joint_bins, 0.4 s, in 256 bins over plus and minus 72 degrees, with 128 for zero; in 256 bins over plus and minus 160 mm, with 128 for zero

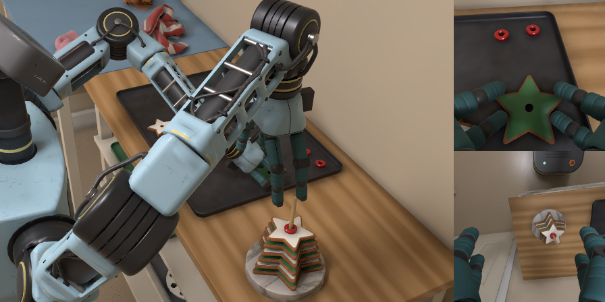R joints -17 145 50 75 140 -115 -60, 398 -258 370, 0 0 -100, 0 100 0, 112, tips 19 -66 131, 19 66 131, -19 66 131, -19 -66 131. L joints 115 28 -128 105 -131 54 9, 609 110 21, 74 0 -67, 0 -100 0, 48, tips 19 32 116, 19 -32 116, -19 -32 115, -19 32 115. Torso joints 552. Base. Camera 73 -852 912, 31 73 -61, 93 -37 4

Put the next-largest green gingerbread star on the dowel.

128 128 128 128 128 128 128 255 128 128 128 128 128 128 128 128 128 128 128 128 128 128 128 127 128 128 128 64 128 120 123 128 136 123 128 136 123 128 120 123 128 128 128 128
